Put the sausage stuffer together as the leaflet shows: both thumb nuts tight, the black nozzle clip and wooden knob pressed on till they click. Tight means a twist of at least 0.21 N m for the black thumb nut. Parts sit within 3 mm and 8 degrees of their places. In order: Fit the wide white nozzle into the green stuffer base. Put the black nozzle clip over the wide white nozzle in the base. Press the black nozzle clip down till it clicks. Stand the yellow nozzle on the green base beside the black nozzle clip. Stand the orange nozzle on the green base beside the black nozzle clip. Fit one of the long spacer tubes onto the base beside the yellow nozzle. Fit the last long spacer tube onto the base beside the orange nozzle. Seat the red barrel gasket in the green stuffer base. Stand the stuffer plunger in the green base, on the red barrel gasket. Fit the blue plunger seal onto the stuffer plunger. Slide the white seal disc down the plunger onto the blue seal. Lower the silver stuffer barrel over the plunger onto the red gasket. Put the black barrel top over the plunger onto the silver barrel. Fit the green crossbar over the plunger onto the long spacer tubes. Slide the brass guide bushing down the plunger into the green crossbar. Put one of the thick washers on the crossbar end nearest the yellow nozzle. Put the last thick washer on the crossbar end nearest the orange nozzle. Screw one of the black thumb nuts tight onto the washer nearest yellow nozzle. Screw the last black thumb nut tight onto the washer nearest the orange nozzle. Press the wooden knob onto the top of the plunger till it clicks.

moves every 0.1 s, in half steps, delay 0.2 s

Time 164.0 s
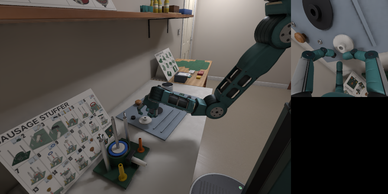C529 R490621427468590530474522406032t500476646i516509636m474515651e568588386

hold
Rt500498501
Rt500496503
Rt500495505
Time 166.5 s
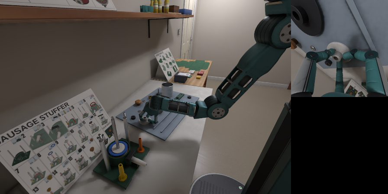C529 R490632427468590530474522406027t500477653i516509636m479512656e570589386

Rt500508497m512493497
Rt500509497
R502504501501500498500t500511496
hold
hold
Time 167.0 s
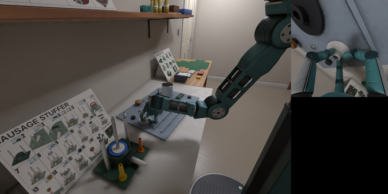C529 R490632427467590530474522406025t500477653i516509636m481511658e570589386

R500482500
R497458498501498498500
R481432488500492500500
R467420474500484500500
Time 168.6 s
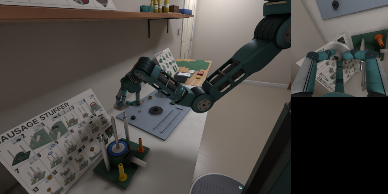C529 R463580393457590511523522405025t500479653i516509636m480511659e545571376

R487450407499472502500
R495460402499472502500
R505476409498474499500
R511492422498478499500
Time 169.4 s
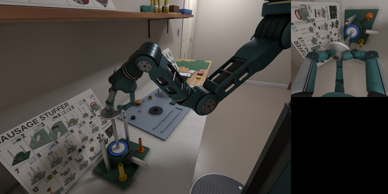C529 R462570362456590496553522418025t500479653i516509636m480511659e544566364

hold
hold
hold
R501508503492500497500
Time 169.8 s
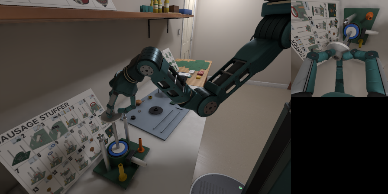C529 R462572362456590496553522418025t500479653i516509636m480511659e545567364

R501518506485500493500
R501522506485500493500
R502520504490500496500
R502516501
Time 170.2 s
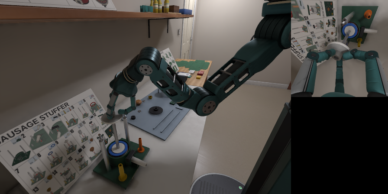C529 R462575362459590489554514417025t500479653i516509636m480511659e544568366

R500512500
R500506500
hold
hold
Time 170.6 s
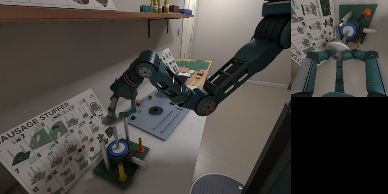C529 R462578362459590487554513417025t500479653i516509636m480511659e545569367

R500522500500502500500
R501546498500504500500
R501572498499506497500
R501586498499506497500
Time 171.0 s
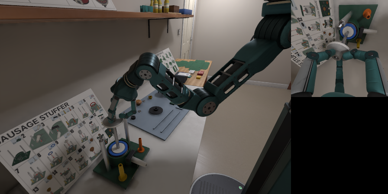C529 R462582362459590488553513416025t500479653i516509636m480511659e547571367

R500596500
R502594501500504500500
R502586501
R502576501
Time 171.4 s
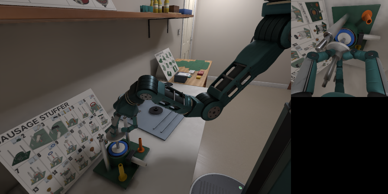C529 R462601362460591489550512414025t500479653i516509636m480511659e553576368

R500556500
R500536500
R502522501
R502514501
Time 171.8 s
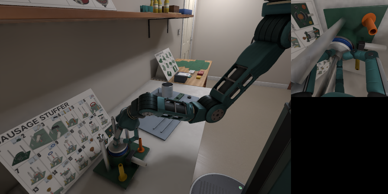C529 R462613362460591489550512414025t500479653i516509636m480512659e556579369

hold
hold
hold
Rt500484499m492505498
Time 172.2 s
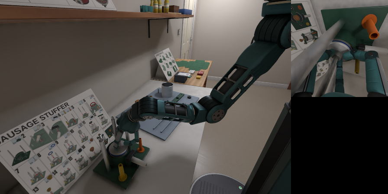C529 R462615362460591489550512414025t500479653i516509636m480512659e557580369

Rt500487498m492505499
Rt500488496m492505498
R500500500t500490499m491505498
Rt500495501
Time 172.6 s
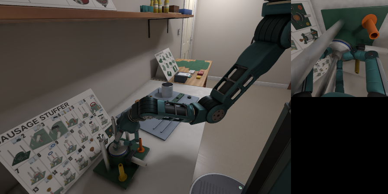C529 R462615362460591489550512414038t500466650i516509636m474515657e557580369

Rt500498503m497502498
Rt500502503
Rt500502501
Rm499500498
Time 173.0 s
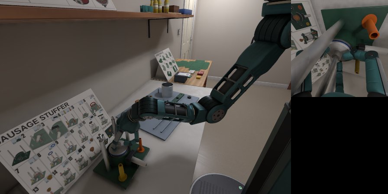C529 R462615362460591489550512414045t500462652i516509636m469518655e557580369

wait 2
R519488493t500493499i521512514m493504498
R538476484t500488500i526515516m489506500
R555466476t500483500i526515512m485509500
R563464476t500478500i522513505m484509501
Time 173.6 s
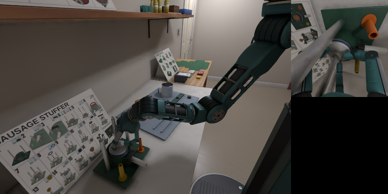C529 R465614361460591489550512414055t500460652i524514644m466520652e559581369

R567460483499504497500t500475499i517510501m485509500
R567460495499508497500
R561470534499512494500t500496500
R553482573498516492500t500504501
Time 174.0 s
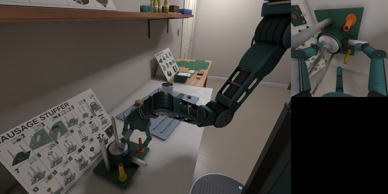C529 R477606357460591490549512413108t500433652i552530653m448530653e565585367

R543490600496520491500t500506501
R539494607496520491500
R537496611498520492500
R535496609499520490500
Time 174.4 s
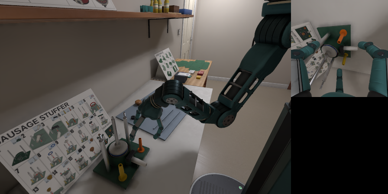C529 R488602372463593493538508408112t500435653i555532652m445532653e569588374

R534494608499520490500
R534494608499520490500
R534496608498522492500
R532496607498522492500
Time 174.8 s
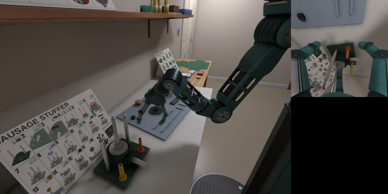C529 R495601395469595496525504403111t500436653i555532652m445532653e569588382

R532494610498522492500
R534494608499520490500
R532494607499520490500
R532492607499522490500
